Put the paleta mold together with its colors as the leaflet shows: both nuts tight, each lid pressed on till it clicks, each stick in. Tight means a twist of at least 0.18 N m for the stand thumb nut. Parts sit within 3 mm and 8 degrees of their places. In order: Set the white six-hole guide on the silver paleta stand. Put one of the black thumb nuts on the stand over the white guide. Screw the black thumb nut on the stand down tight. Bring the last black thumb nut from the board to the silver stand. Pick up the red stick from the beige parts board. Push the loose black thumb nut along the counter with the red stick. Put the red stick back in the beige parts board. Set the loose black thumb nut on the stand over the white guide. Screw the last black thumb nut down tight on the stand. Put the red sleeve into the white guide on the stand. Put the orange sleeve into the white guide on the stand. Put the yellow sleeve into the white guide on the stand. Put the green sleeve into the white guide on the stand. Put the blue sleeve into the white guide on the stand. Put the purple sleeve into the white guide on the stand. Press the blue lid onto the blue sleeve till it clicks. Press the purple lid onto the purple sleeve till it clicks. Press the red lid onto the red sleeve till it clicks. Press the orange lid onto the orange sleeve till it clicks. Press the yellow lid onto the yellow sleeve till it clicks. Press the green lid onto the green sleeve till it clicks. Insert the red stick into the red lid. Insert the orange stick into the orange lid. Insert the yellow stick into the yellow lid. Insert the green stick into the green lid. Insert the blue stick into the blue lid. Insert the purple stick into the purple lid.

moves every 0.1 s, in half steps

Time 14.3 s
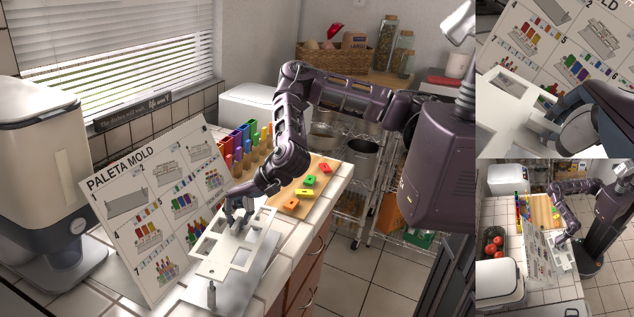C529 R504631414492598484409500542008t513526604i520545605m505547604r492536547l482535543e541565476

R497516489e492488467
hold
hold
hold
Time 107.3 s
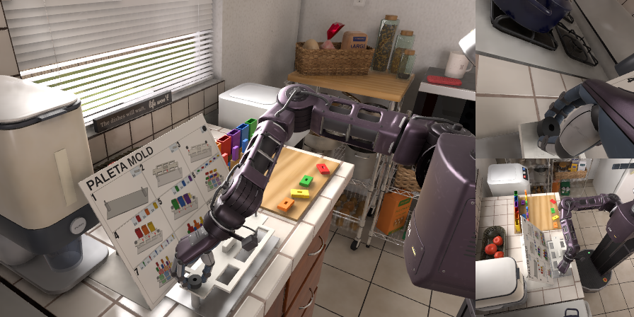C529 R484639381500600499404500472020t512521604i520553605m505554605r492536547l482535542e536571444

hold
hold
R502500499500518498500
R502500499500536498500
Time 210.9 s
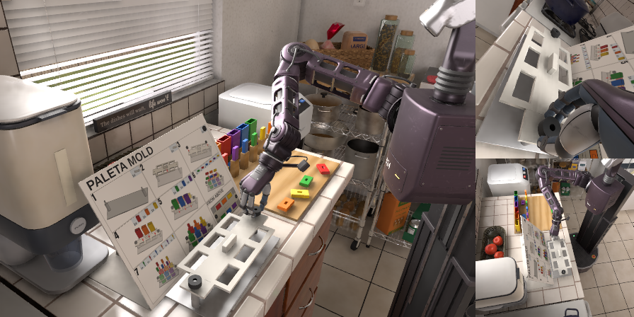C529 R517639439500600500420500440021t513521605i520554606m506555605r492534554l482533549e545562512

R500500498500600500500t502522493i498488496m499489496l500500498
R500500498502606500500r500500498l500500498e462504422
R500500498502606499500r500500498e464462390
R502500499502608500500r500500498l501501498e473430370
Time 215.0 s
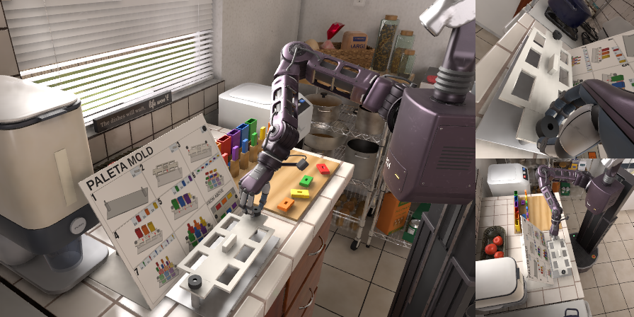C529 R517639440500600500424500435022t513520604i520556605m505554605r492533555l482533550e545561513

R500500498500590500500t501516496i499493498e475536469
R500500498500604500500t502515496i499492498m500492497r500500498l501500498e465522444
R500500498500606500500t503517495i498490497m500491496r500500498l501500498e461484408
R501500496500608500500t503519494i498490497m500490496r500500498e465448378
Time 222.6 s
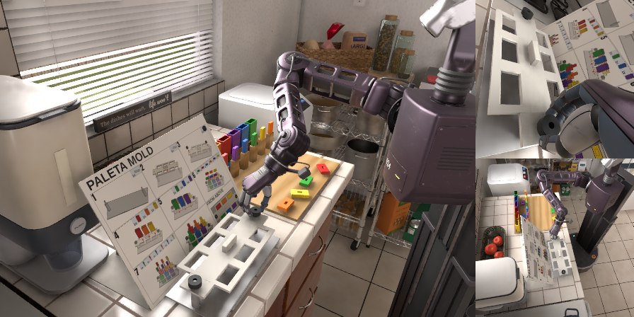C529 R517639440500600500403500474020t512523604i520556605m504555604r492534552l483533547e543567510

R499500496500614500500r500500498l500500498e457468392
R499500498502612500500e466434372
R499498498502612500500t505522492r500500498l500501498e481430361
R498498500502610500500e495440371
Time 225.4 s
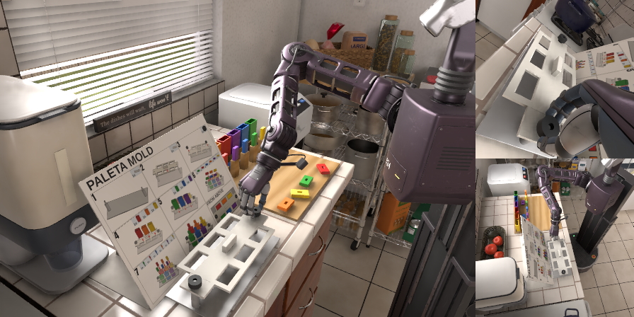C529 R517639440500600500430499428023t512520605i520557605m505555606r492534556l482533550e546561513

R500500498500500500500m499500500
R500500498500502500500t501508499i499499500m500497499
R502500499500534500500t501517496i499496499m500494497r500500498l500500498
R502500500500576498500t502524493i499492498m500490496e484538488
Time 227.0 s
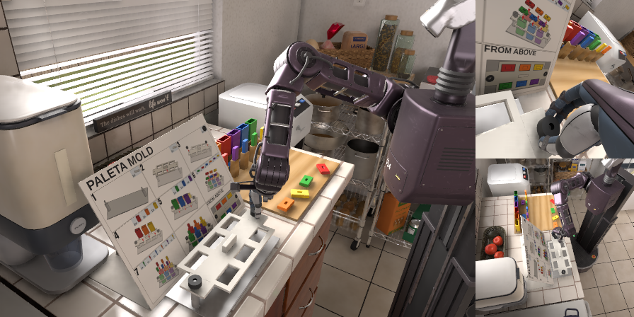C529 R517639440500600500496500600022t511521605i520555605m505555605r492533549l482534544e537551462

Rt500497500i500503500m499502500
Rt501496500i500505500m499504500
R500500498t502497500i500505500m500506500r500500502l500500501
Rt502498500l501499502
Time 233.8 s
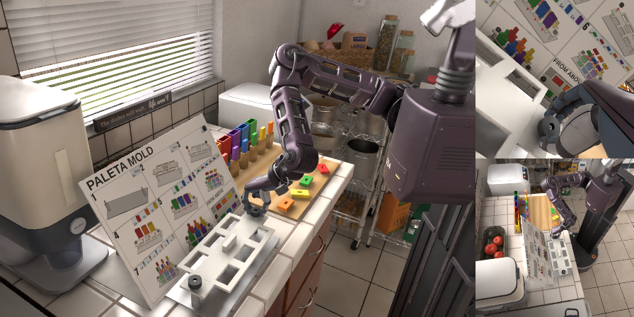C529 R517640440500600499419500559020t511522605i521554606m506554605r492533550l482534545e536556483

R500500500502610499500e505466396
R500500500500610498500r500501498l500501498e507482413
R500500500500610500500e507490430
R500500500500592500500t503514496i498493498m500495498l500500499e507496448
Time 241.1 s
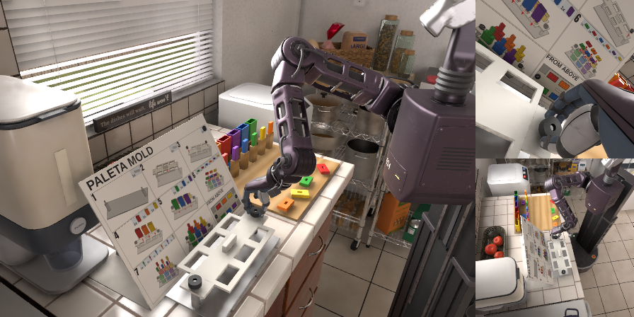C529 R517640440500600499424500565019t510523604i520553605m504555605r492535548l482534544e537550474

R502498500500506500500
hold
Rt509531487i497485494r499501499
R502500499500504500500
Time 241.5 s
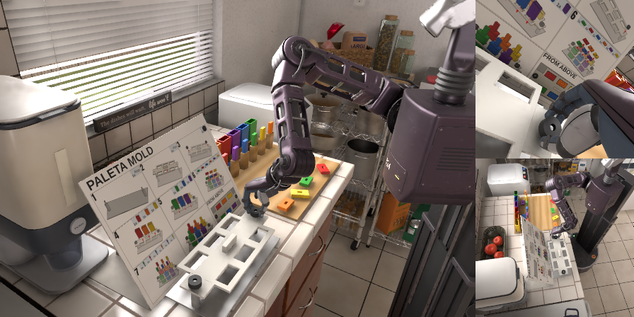C529 R517640440500600499426501567019t510523604i520553605m504555605r492535547l482535543e537550473

R502500500500520500500e500498484
R504498501500534500500e504490468
R502498499500528500500
hold
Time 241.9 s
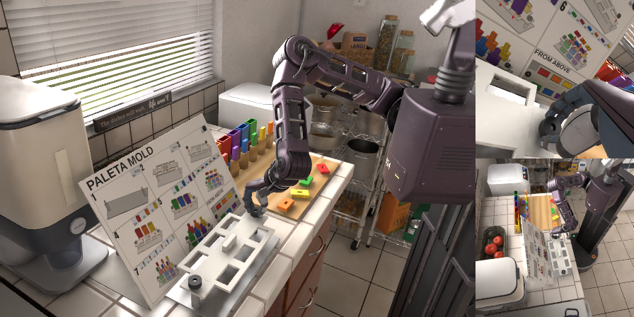C529 R517640440500600499438501578019t510523604i519554605m504555605r491536547l482535543e537549469

R504498501500504500500
Rt510531487i498484494
hold
R504498499500512500500
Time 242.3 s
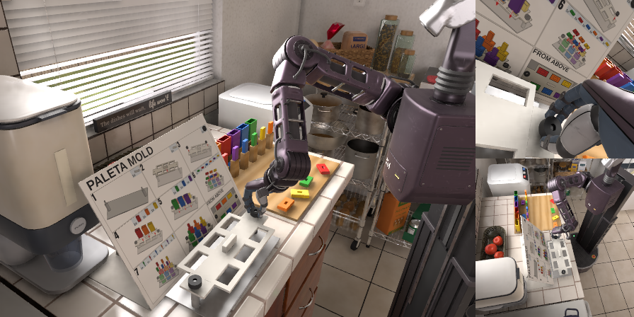C529 R517640440500600499439501579019t510523604i520554605m504555605r491536547l482535543e537549469

R502498499500530500500
R504498499500534500500
Rt511531487
hold
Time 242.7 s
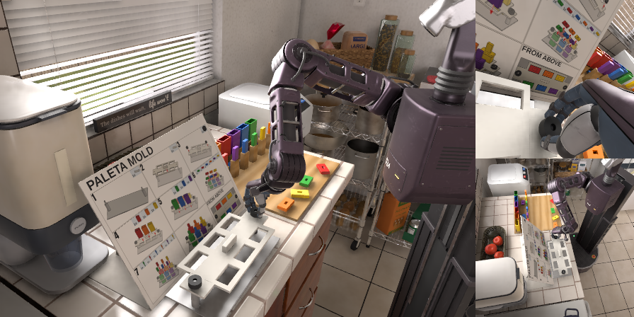C529 R517640440500600499453501588019t509523604i520553605m504555605r491536547l482535543e537551468

hold
R504498499500522500500
R504500499500538500500e500508485
R504500499500530500500t513531486i497484494
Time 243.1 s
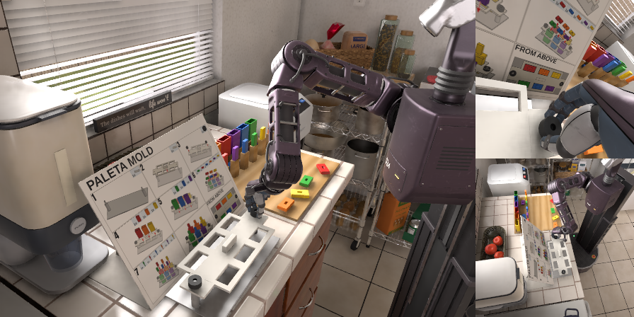C529 R517640440500600499464501593019t509523604i521553605m504555605r491536547l482535543e536552467

R504498499
R504498499500504498500
hold
hold
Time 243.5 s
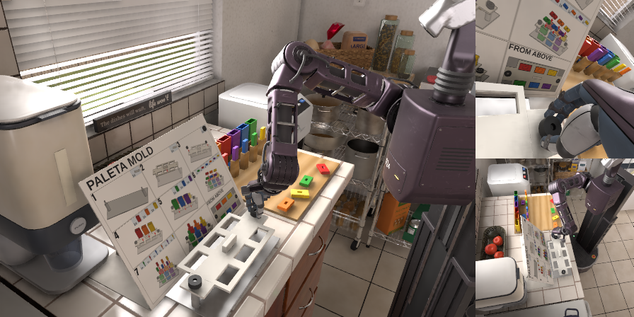C529 R517640440500600499469501595019t509523604i521553605m504555605r491536547l482535543e537552466

R504498499500516500500e500498490
R504498499500526500500
R504498499502522500500t515531486i496483493
hold
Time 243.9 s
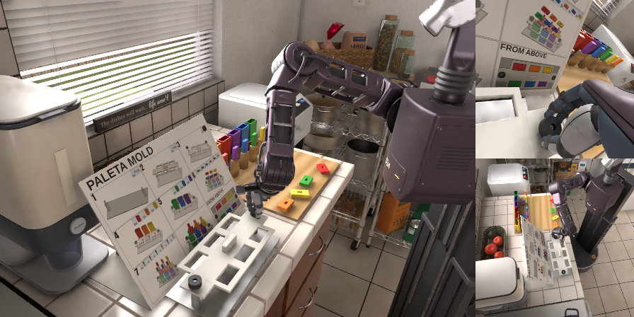C529 R517640440500600500480500598019t509523604i521553605m504556605r491536547l482535543e537552464

R504498499500504500500
hold
hold
R506498500500516500500e503496488
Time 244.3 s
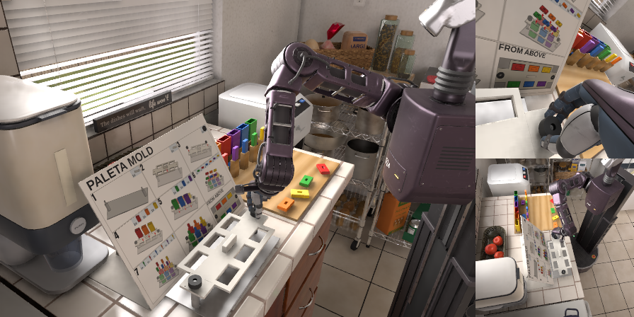C529 R517640440500600499481501598019t509523604i521554605m504555605r491536547l482535543e537552464

R506498500500528500500
R505498497500522500500e503498488
R504498499500510500500t516531485
hold
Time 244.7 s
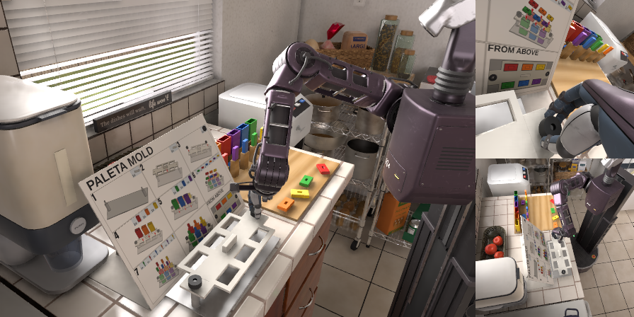C529 R517640440500600499492501600019t509523604i521554605m505556605r491536547l482535543e537551462

hold
R504500499500516500500e500502494
R504500499500528500500
R505498497500524500500e500504492
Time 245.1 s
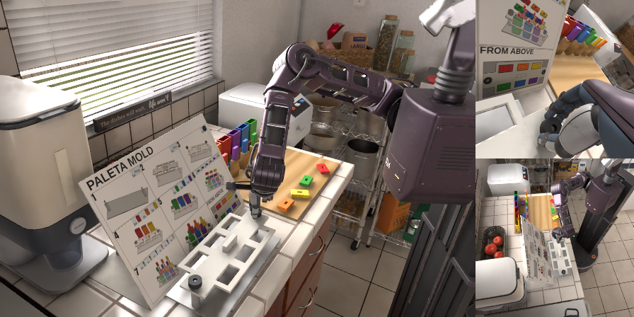C529 R517640440500600500503500600014t520527603i520551604m504555605r491536547l482535543e537552461

Rt512530486m500483492
Rt492517492i499489496m500486494
Rt491505499
R500498492i499491497m500490496
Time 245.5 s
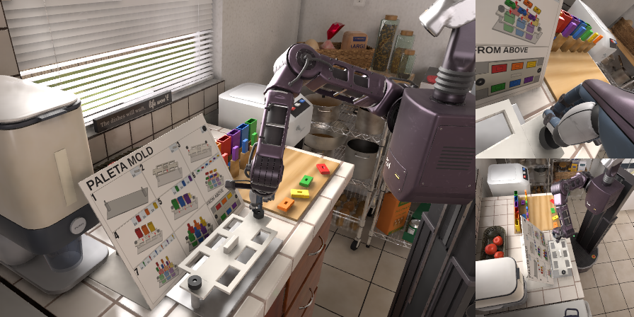C529 R518640440500600500506500600000t525547595i518545603m504549603r491536547l482535543e537552461

Rt491506499
Rt491507498i499490496m500488495
Rt492507497i500489496
Rt492507496m500488494
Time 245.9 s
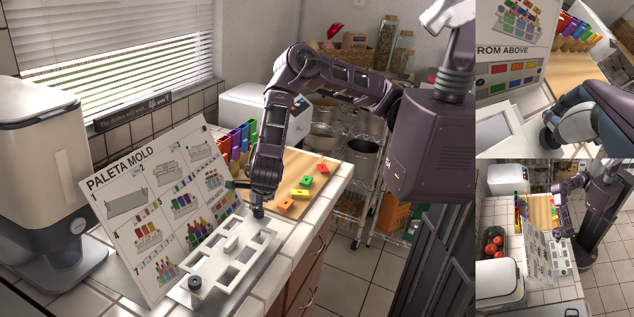C529 R518640441500600500506500600000t526547596i519545604m503548604r491536547l482535543e537552461

Rt491503500i499491497m501490496r500501499l500501499
Rt489496503i498496500m502494498r500501498
Rt488488505i499501502m502498500l500501498
Rt488486505i500502502m501499500r500500501l500499500
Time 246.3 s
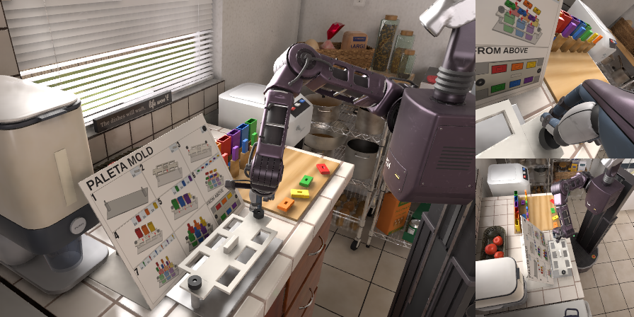C529 R518640440500600500506500600000t524542599i518546606m505550605r491537545l481536541e537552461

Rt492487504i500502501l500499501
Rt493484503i501506501m500502499l501498502
Rt492479504i501511501m500508500r500499503l501499504
R504500493500500500500t492479504i501516501m500510500r500498505l501497505
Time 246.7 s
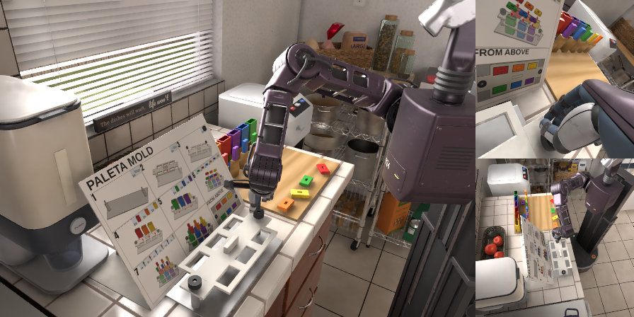C529 R517640440500600500507500600007t521535599i519555607m505555605r491536549l482534545e537552461

Rt491478504i501511499l501498506
Rt489477504i500505499
R505500497500486500500t490486501i500500499m500502500r500500502
R502500500500446500500t497498501e497498520
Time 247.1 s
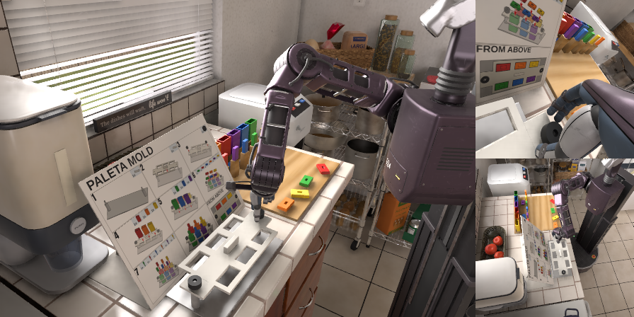C529 R517640439500600500499500600038t510511604i519562606m505561606r491535553l482532549e537552461

R501500502500408500500t501505501i501499499r500500502e495498544
R502500500500390502500
R500498498500386502500t502505500
R502498499500384500500t500506500r500500501e507480555
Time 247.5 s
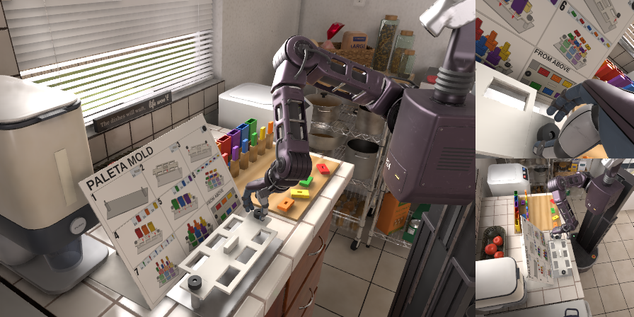C529 R517640439500600500429500571035t515513605i520561605m505561606r491534554l482532550e537549469

R504498501500398500500t498502500i500494500m500495500r500499501e503494571
R503500503500440502500
R501500504500478502500t497501499i500494500m500494500
Ri500494500m500494500
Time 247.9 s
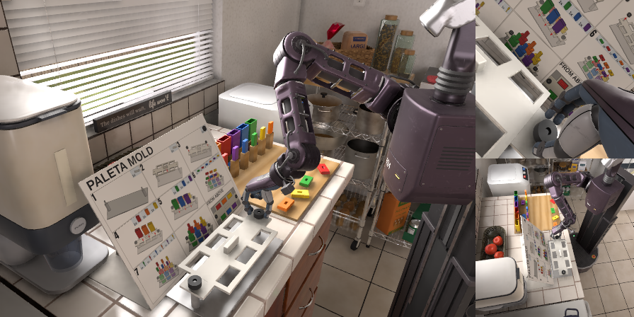C529 R518640440500600499408500540030t514512605i520555606m505556606r492534555l482532550e538548478

Ri500494500m500494500
R500500500500500500500t499502500i500494500m500494500
Ri500494500m500494500
Ri500494500m500494500
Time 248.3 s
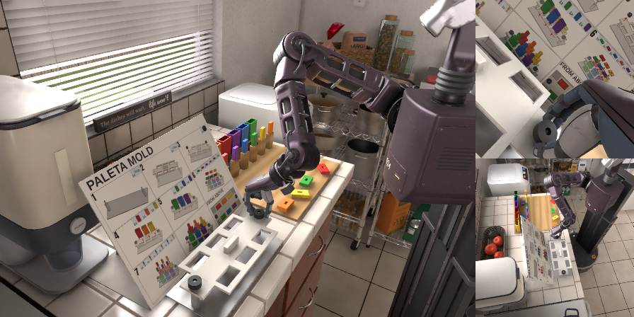C529 R518640440500600499408500540024t513512605i521548606m505548606r492534555l482532550e538548478

R500498498500504500500i499499500m500494500
R499500498500518500500t500506500i499496499m500498499
R499500498500526500500t501519497i498491497m500494496r500500499l500501499
R499500498500520500500t502528493i497488495m499491494r500500497l500500498
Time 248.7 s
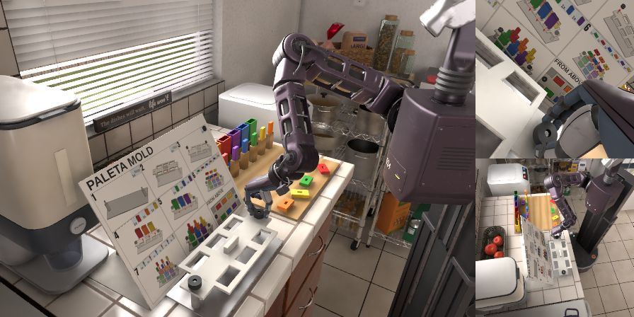C529 R517640440500600499414501551021t511512605i520546606m505545605r492534555l482533549e537549477

Rt504531492i497488495m499490494l501500498
Rt506532490i497486493m499489493l501500498
Rt508534489i496484493m500488493r500500498l501500498
R497498497t508535489r500500498l500500498
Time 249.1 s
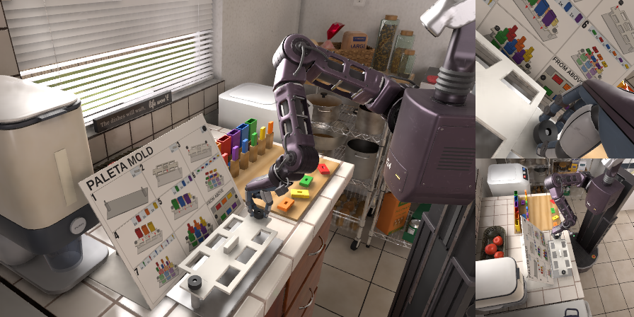C529 R518640440500600499415501552017t511514604i525545605m504543604r492533552l483533546e537550477

R495490497i491485493r500500498l500500498
R495478495t507534488i491484492r500500498l500500498
R496468493
R501462494t506532489i492481490m498487492r500501498l500501499
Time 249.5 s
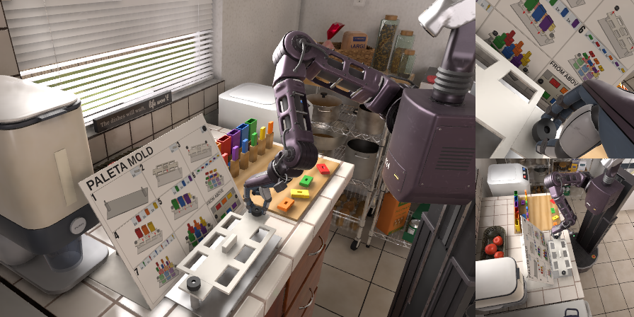C529 R517637440500600499415501552018t512516604i522548607m506546605r492533549l482533544e538548477

R503470497
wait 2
Rt507531489r500501499l500501499
hold
R504494501
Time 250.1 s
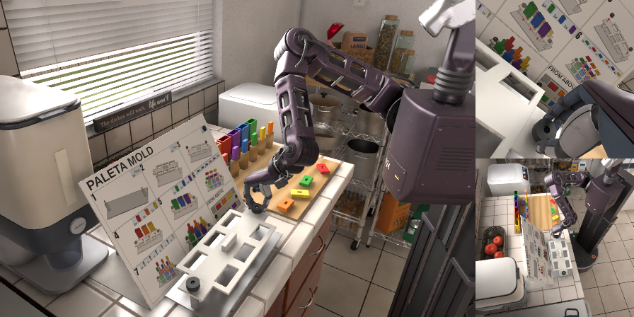C529 R517635439500600499414500552019t512516604i520549606m505545605r492535548l482534543e539546478

R502502499
R502508499
R502510499
R501510496
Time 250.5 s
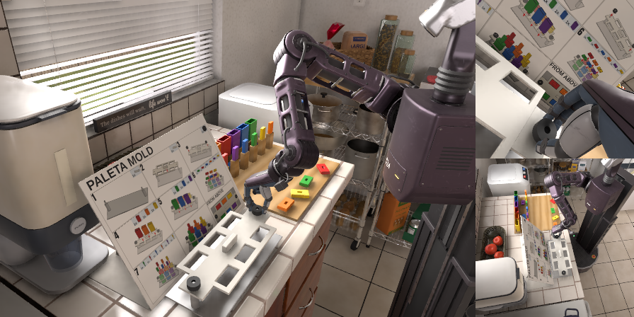C529 R517637440500600499415500552019t512516604i520548606m505545605r492535547l482535543e538548477

hold
R500502494
R500502494
R500502494
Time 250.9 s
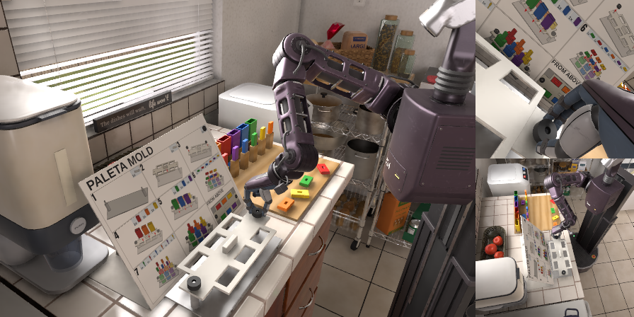C529 R517639440500600499415500552019t512515604i519548606m505545605r492535547l482535543e537549477

hold
R500502494t505522495i498486495m499492496r500501500
Rt501505499i500497499m500498499r500501500
Rt500499500i500502500m500502500r500499500
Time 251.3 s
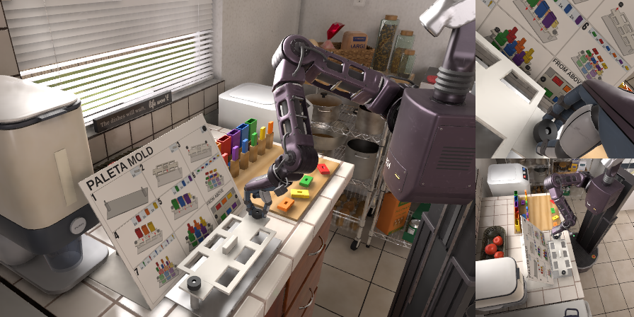C529 R517640440500600499415500552020t511515604i520548606m504546605r492536547l482535543e537550477

Rt501497500i500504500m501504500r500499500
Rt501495500i499508500m500509500r500499501l500500501
Rt502490499i499518498m500520499l500500502
Rt501494500i499515499m500520499r500499505l500499502
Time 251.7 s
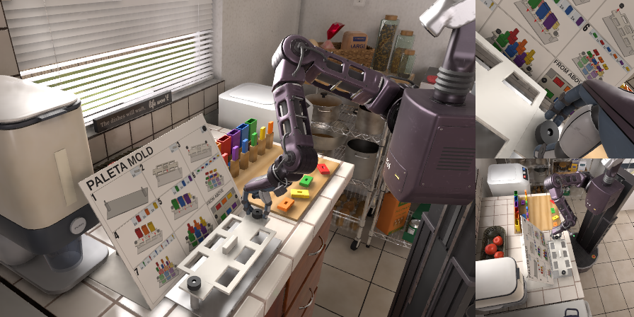C529 R517640439500600499415500552036t512509604i520558606m505556605r492535548l482535544e537550476

Rt501501500i500509499m500511500r500500504l501498505
Rt500506500m500502500r500500503
Rt500506500i501500500r500500502
Rt500504500m500498500
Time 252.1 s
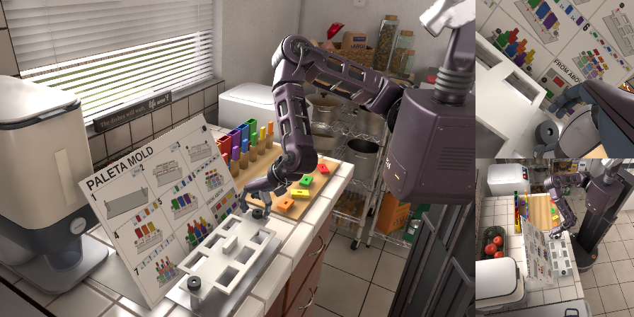C529 R517640439500600499415500552044t512510604i520567605m505567605r492534553l482533549e537550477

Ri500499500r500500502l500500501
Rl500500501
Rr500500502
hold
R502484499
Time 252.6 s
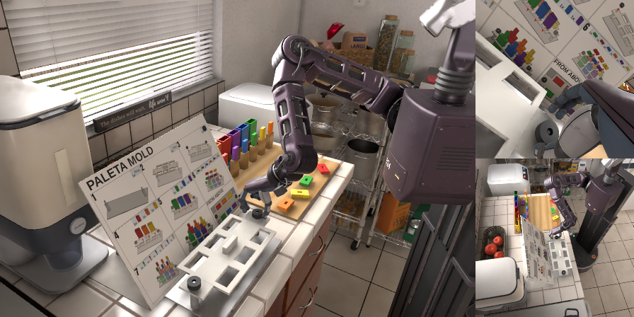C529 R517640439500600499415501552041t513512604i520566605m505566605r492534555l482532550e537550477

R502466500e513470505
R501456521
R498456549
R497466580498500501500
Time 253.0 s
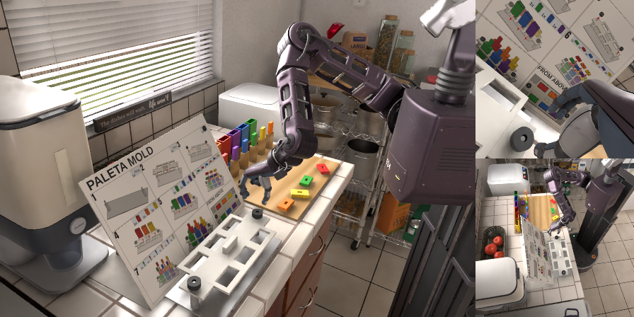C529 R516631446500600499415500552041t513512604i520566605m505566605r492534555l482532550e541543483

R496476598e535478599
R495482610495502503500e543484608
R493482610495502503500e553490610
R492482607495502503500e562512623
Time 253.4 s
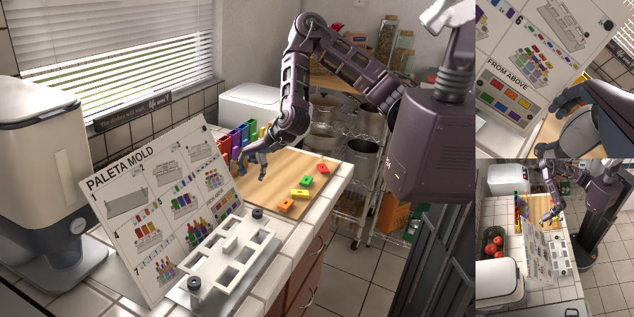C529 R515627468498600495415501553041t513512604i520566605m505566605r492534555l482532550e549540504

R488482606497500503500e572542633
R483484607497502503500e580564633
R479484608497502503500e586574618
R475484607497502503500e587576598
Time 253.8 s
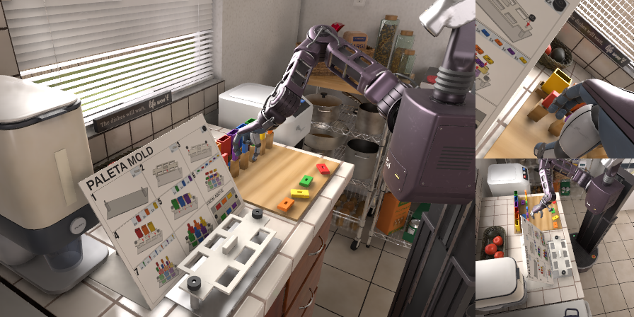C529 R511624490496600492415501553041t513512604i520566605m505566605r492534555l482532550e565551531

R469482606497500505500e582576576
R466484603497502503500e569560554
R462484602495502503500e555548536
R459486599495500503500e541538525
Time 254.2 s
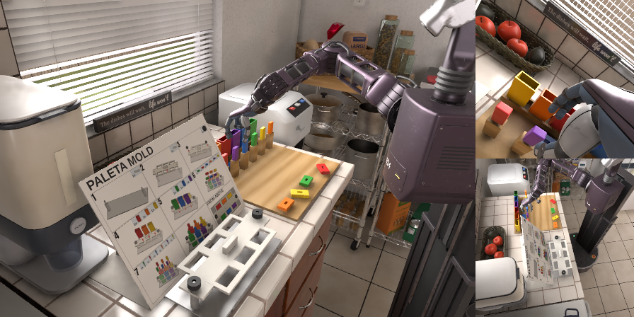C529 R503621512494599488416501554041t513512604i520566605m505566605r492534556l482532550e580564543

R459492599497500505500e527532515
R459508597497502505500
R461528589
R469548564497500503500
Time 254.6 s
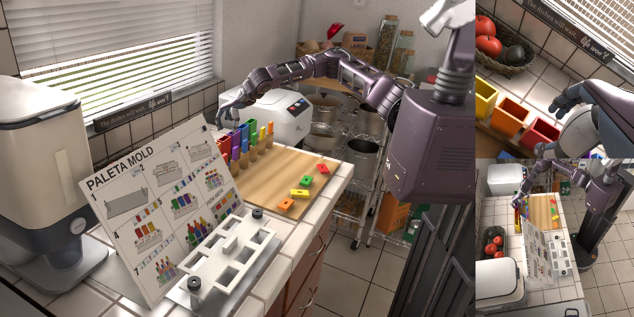C529 R495624532492599486416501554041t513512604i520566605m505566605r492534556l482532550e583569545

R483562533
R493560511
R498548500
R500528498
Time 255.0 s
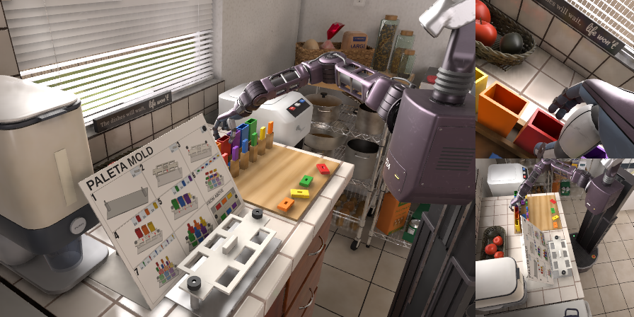C529 R494635535491598485416501554041t513512604i520566605m505566605r492534556l482532550e581572544

hold
hold
hold
R501500496
Rt500502500i500498500m500498500
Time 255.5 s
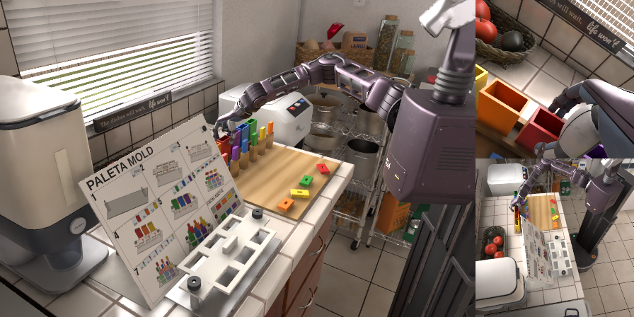C529 R494636535491598485416501554041t513512604i520566605m505566605r492534556l482532550e581573544

R501498496t500505500i500495500m500496500
R501498494502502500500m500496500
Rt500504500i500495500m500496500
Rt500504500i500496500m500496500
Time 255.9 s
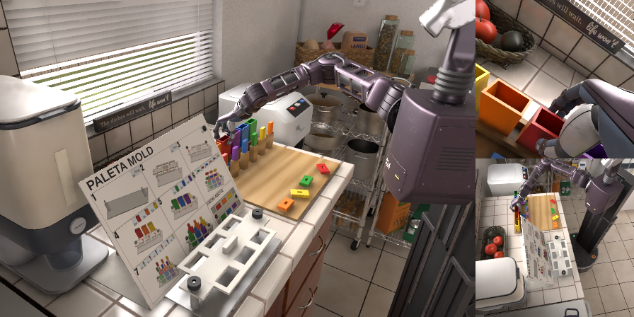C529 R494636534491599486416500555030t513517604i520560605m505561605r492534556l482532550e580573544

Rt500504500i500496500m500496500
R500498498t500504500i500496500m500496500
R500480498t500504500i500496500m500496500
R500456498t500499500i501500500m500496500
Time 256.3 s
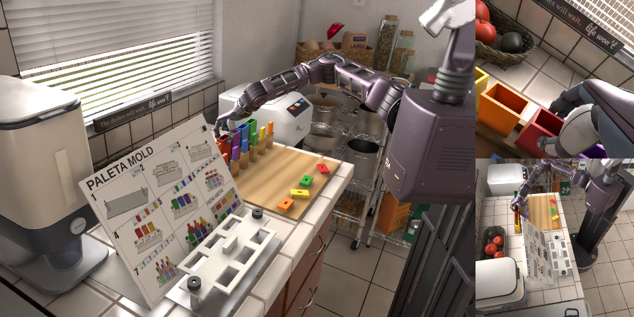C529 R494634534491599486416500555024t513520605i520556605m505557605r492534556l482532550e581573544

R505426495t500506498i500498499m500498499e516474504
R510400492t501515496i499494498m500496498r500500498l500501498
R524392479t502522493i498491497m500493496l501500498
R544404464t502520494m500491497r500500497l501500498
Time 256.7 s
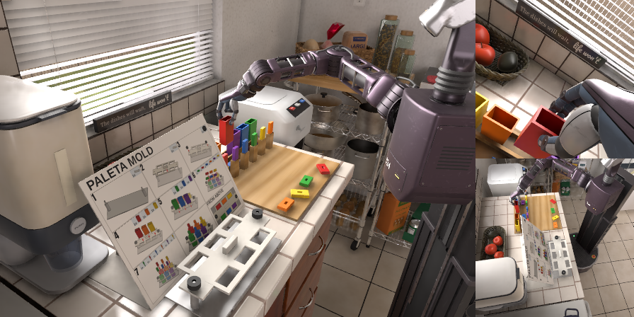C529 R497615532490599486416500555022t513522604i520556605m505557604r492534554l483533548e585568545

R565428448i499490497m500491497l500500498
R581456434r500500498l500500498
R578480419r499500498l500500498
R565494405498498500500
